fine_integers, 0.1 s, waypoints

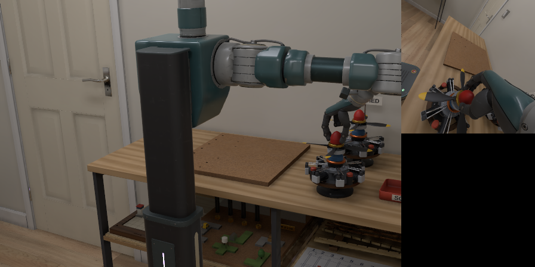R 406 -290 182, -2 1 -100, 36 93 0, 30, tips 17 23 124, 24 66 125, 6 69 125, -10 40 60, -21 40 55. Base. Camera -1102 -711 695, 82 49 -30, 50 -86 -5
40633,-28992,18171,-5672,-30711,-35,2979,1652,2311,12421,2387,6636,12535,650,6943,12496,-958,4019,6010,-2081,4041,5463,0,0,0

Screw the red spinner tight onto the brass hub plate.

40794,-28997,18216,-13368,-28236,-56,1562,1439,3708,12119,2226,5777,12318,567,6164,12231,-960,4066,5751,-2113,4112,5205,-6,-59,-3
